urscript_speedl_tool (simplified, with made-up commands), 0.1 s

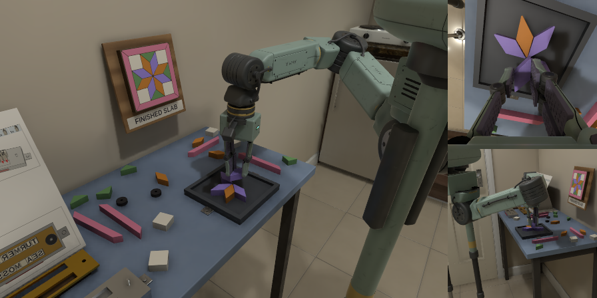R 43 417 659, 0 100 1, -92 0 40, 24. Base. Camera 486, 1 48 88, 100 -2 0

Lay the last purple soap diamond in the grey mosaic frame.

speedl(in_tool([-0.038, -0.019, 0.016, 0.07, 0.04, 0.65]), a=5)
rq_move(217)
set_base([0.000, 0.000, 0.00])
